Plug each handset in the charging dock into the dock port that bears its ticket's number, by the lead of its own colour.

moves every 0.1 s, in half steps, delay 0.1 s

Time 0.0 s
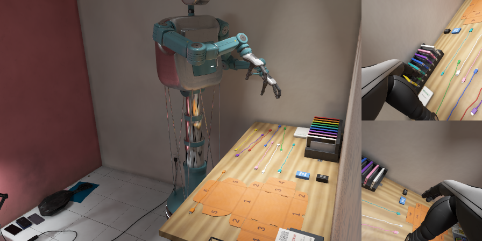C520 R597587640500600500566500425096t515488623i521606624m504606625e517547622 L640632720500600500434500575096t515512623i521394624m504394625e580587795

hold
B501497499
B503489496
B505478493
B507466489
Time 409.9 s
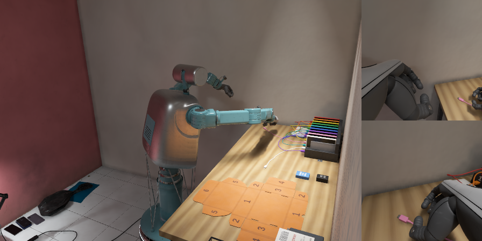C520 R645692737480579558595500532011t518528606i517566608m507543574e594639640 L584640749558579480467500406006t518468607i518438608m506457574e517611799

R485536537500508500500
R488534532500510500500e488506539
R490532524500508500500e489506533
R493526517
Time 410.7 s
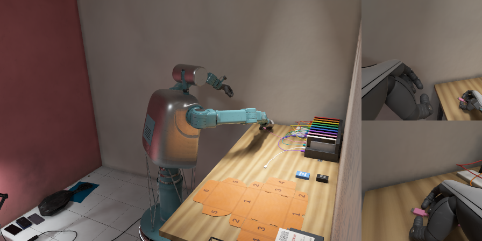C520 R642702745484579560597500526011t518528606i517565608m507543574e591643651 L584640749558579480467500406006t518468607i518438608m506457574e517611799

hold
Rt500503500i500498500
Rt500505500i501495500
hold
Ri501496500
Ri500496500
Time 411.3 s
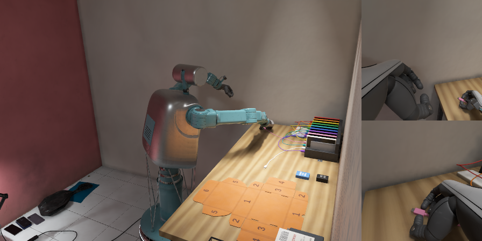C520 R642702746484579560597500526005t518532606i518562607m507543574e591643651 L584640749558579480467500406006t518468607i518438608m506457574e517611799

Rt499502500i500496500
Rt499502500i500496500
Rt500499500i499500500
Rt500501499i500499499m500500499
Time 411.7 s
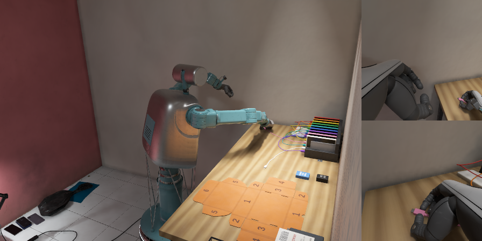C520 R642702746484579560597500526002t518533606i518558608m507543574e591643651 L584640749558579480467500406006t518468607i518438608m506457574e517611799

Rt500502499i500498499m500500497
Rt500503499i501497499
Rm500500497
Rt500503499m500500497
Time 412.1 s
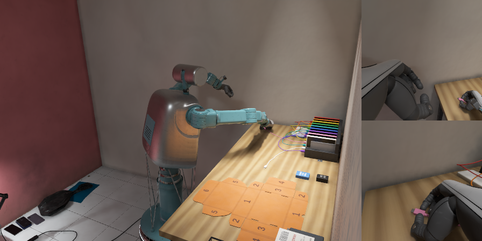C520 R642702746484579560597500526002t518534606i518558607m507543571e591643651 L584640749558579480467500406006t518468607i518438608m506457574e517611799

Ri500497499m500500497
Rm500500497
R500500500t499504499i500496499m500500497
R501488498t500505498i501494498m500500497
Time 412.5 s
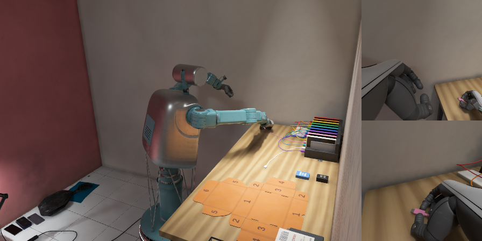C520 R642703746484579560597500526001t518534606i519558607m507543568e591643651 L584640749558579480467500406006t518468607i518438608m506457574e517611799

R501472494t500506497m500500497
R504454484t501504498i501495498
R506446472499502502500t500503499i500497498m500501498
R508444459500514509500m500501500
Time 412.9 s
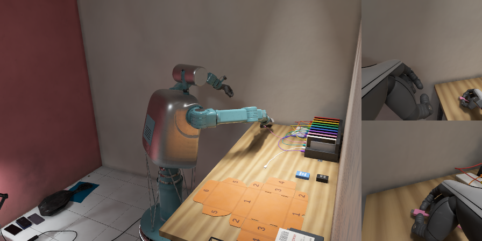C520 R642696743484579559597500526001t518534606i519558608m507544564e593637646 L584640749558579480467500406006t518468607i518438608m506457574e517611799

R508448450498526517500m500501501
R508452446496536525500
R508458446497542530500
R508464446500548534500i501496498
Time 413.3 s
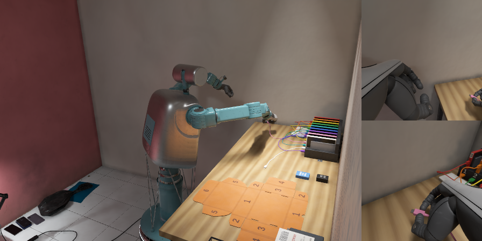C520 R644686734486578561599511509002t518534606i518558608m507545565e594630639 L584640749558579480467500406006t518468607i518438608m506457574e517611799

R508470447503550533500t501504499i501495498
R505472448505550532500t501505498m500500499
R505476448509550534500t501504498m500500498
R505476448513550532500i500496498m500500499e498476470
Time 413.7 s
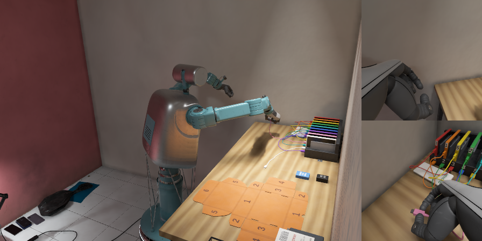C520 R646679723490574567590535475002t518534606i519557608m507545565e594624633 L584640749558579480467500406006t518468607i518438608m506457574e517611799

R502480449515550531500t500503499i500497498
R500480448518550530500m500500501
R501482446522550527500m500500502
R504482446524550524500
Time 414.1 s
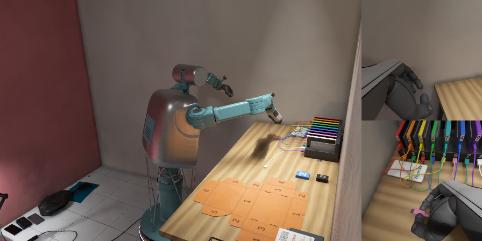C520 R647674713501564577565558451002t518534606i518558608m507545564e594620625 L584640749558579480467500406006t518468607i518438608m506457574e517611799

R501484446525550522500
R501484446527550521500
R501486446529550518500
R501488446531550514500
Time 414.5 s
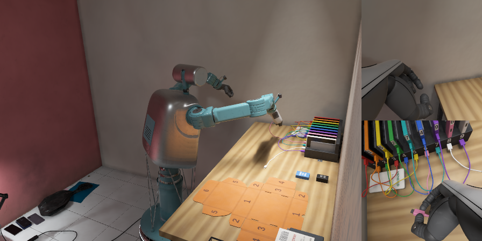C520 R648670701522551583534576445002t518534606i518558608m507545566e593619614 L584640749558579480467500406006t518468607i518438608m506457574e517611799

R500490448532552512500e484500444
R500494448534552509500e484502449
R499496450536552505500e482508448
R500498448535552503500e482510449
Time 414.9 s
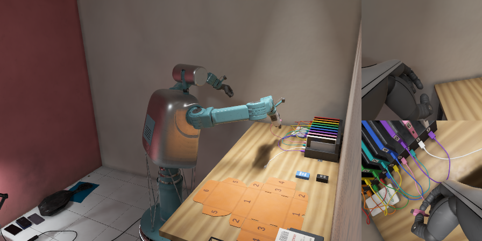C520 R649667690549534580508590457002t518534606i518558608m507545566e590619601 L584640749558579480467500406006t518468607i518438608m506457574e517611799

R500500448534550500500
R500506448534550495500
R501510446533550493500
R505516439530548491500
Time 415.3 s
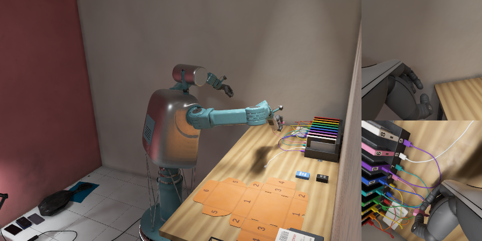C520 R650666678576515563496598480002t518534606i518558608m507545566e586623591 L584640749558579480467500406006t518468607i518438608m506457574e517611799

R511524431528544490500
R531538428517528493500
R551548430e483522473
R563546445501502498500e495512493
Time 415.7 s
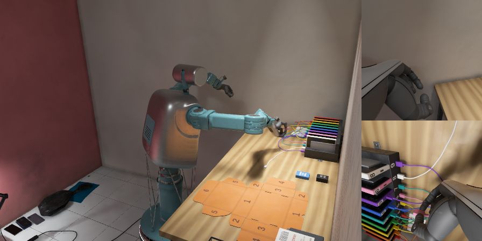C520 R654671663592501540499600500002t518534606i518558608m507545566e582631584 L584640749558579480467500406006t518468607i518438608m506457574e517611799

R564536461i501496498
R556526475
R545520483t501504498i501495497m500500499
R531512489i501496498m500500498
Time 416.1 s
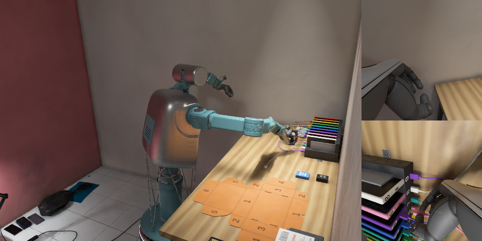C520 R667679654592500539500600500002t518534606i519558608m507545566e582633584 L584640749558579480467500406006t518468607i518438608m506457574e517611799

R519506494t500503499i500497498m500500499
hold
R503500499m500500501
hold
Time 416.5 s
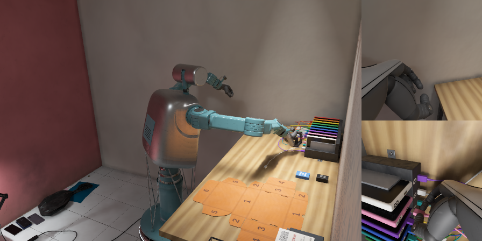C520 R672681653592500539500600500002t518534606i518558608m507545564e583634585 L584640749558579480467500406006t518468607i518438608m506457574e517611799

hold
R506502497500500504500
R512502495501500507500
R511500497500500504500
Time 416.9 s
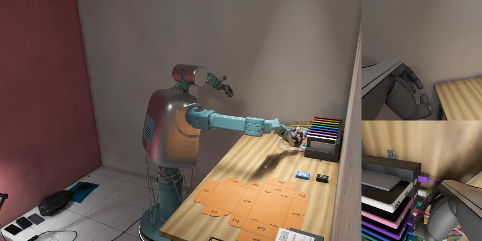C520 R673681652592502539498600500002t518534606i518558608m507545565e584634586 L584640749558579480467500406006t518468607i518438608m506457574e517611799

R507500499
R505500498
R504500497
R505500496
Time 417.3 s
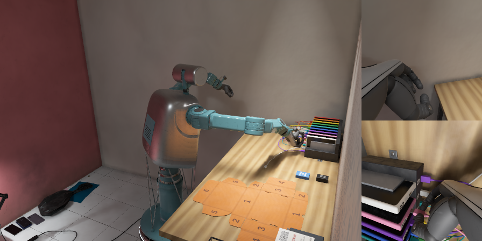C520 R674681652592503539497600500002t518534606i518558608m507545565e584633587 L584640749558579480467500406006t518468607i518438608m506457574e517611799

R506500497
hold
Rt501503499i501496498m500500501
hold
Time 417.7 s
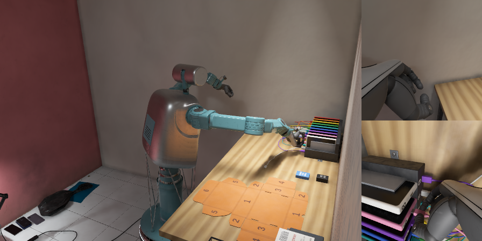C520 R675681652592503539497600500002t518534606i518558608m507545565e584633587 L584640749558579480467500406006t518468607i518438608m506457574e517611799

Rt501504499i501495498m500500499
Rt501507497i501492496
R504502497501500503500t502515492i503486491m499500500
Rt503524485i505479484
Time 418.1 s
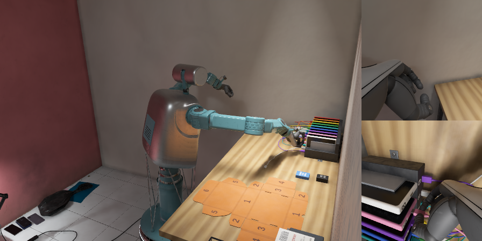C520 R675681651592503539497600500002t518534606i518557608m507545565e584633587 L584640749558579480467500406006t518468607i518438608m506457574e517611799

Rt504526482i506476481m500500499
Rt505527482
R502502496503500506500
R506502494506500510500m500500499
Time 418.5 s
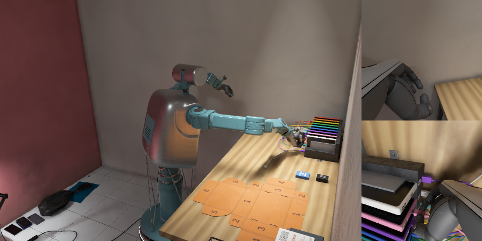C520 R675681651592504539495600501001t517534607i519557608m507545564e584633587 L584640749558579480467500406006t518468607i518438608m506457574e517611799

R506504494501500503500
R506506494495500493500
R506504494496500491500
R506504494499502497500
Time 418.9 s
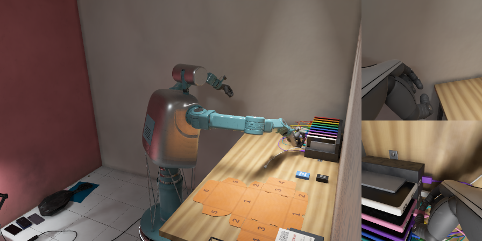C520 R675682651592503540496600500001t517534607i519557608m506545563e584633587 L584640749558579480467500406006t518468607i518438608m506457574e517611799

R506500494508502515500
R505498496515500528500e504470509
R505498496511500522500
R505502496503500506500
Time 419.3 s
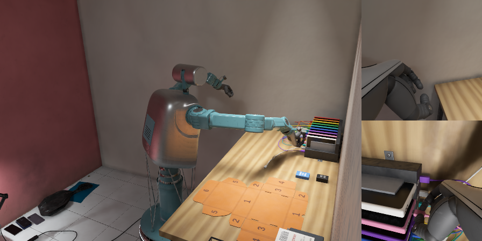C520 R675681651591511540485599506001t517534607i518557608m506545563e585630588 L584640749558579480467500406006t518468607i518438608m506457574e517611799

R506506494494500490500
R506508494488500480500
R507506495493502487500
R507502495502502501500
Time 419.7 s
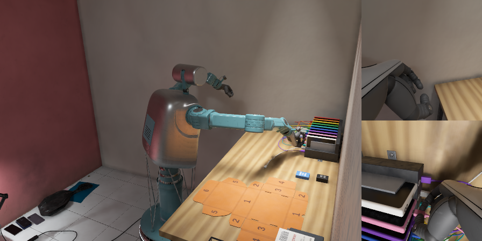C520 R675681651592506539492600502001t517534607i518557608m506545563e585631588 L584640749558579480467500406006t518468607i518438608m506457574e517611799

R506502494503500506500
R506502494
hold
hold
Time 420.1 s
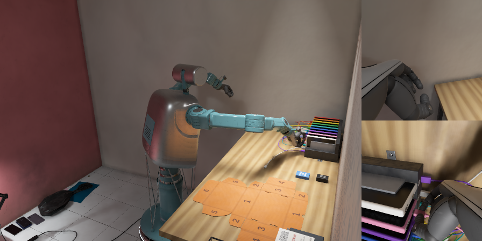C520 R675681651591508540490599504001t517534607i518557608m506545563e585630588 L584640749558579480467500406006t518468607i518438608m506457574e517611799

R504502497495502493500
R500502500491502486500t504521487i504481486
R499502502495500488500t501508496i501493496
Rt499499500i500501500
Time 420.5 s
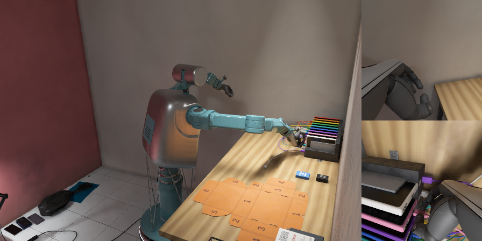C520 R675681651592504539496600500001t518534607i519557608m506545563e585631587 L584640749558579480467500406006t518468607i518438608m506457574e517611799

Rt499498500
Rt500497500i500502500
Rt500497500i500503500
Rt500497500
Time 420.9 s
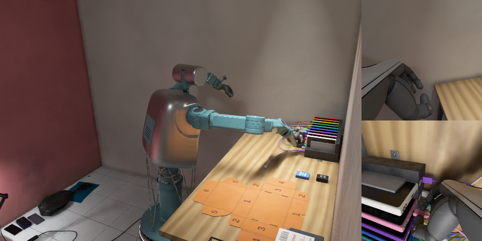C520 R675681651592503539497600500005t517532607i518559608m506545563e584632587 L584640749558579480467500406006t518468607i518438608m506457574e517611799

Rt500499500i500503500m500500501
Rt500501500m500499505
R494498506499500497500m500500506
R490496510501500494500m500500506
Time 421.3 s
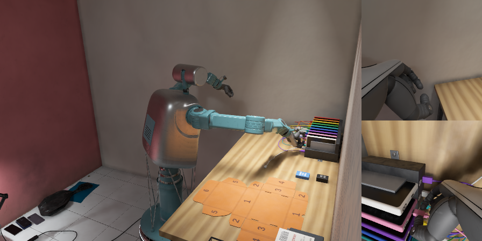C520 R675681651592503539497600500007t517531607i518562608m506544566e584632587 L584640749558579480467500406006t518468607i518438608m506457574e517611799

R487498511m500500506
R486500509m500499505
hold
R496500503
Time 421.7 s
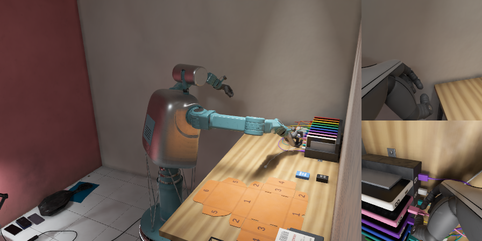C520 R673681653592500539500600500006t517531607i518562608m506543573e584633586 L584640749558579480467500406006t518468607i518438608m506457574e517611799

hold
Rt500505500i500494500
hold
hold
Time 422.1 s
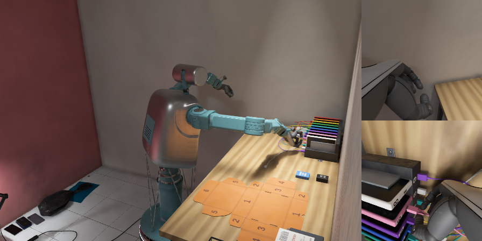C520 R672681654592500539500600500003t517533607i518560608m506543574e584633586 L584640749558579480467500406006t518468607i518438608m506457574e517611799

Ri501494499
Ri501494499
Rt501501499
Rt500502499i500495499
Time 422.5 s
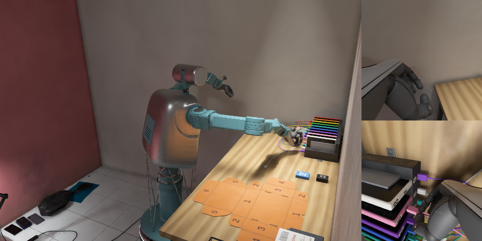C520 R672681654592500539500600500000t517537607i519553608m506543574e584633586 L584640749558579480467500406006t518468607i518438608m506457574e517611799

Rt500503500i500495499
Rt500504500i501495499
Rt501505500
Rt501505497i501496497
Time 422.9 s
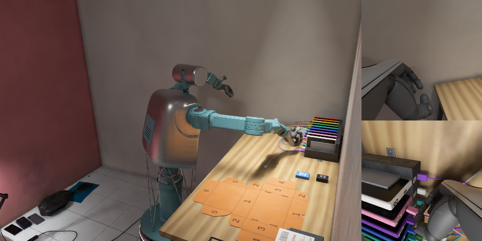C520 R672681654592500539500600500000t517537607i519551609m506543574e584633586 L584640749558579480467500406006t518468607i518438608m506457574e517611799

Rt502512493i502489492m500500498
Rt503515491i503487490m500500497
Rm500500497
R501500498499500502500t503513492m500500497
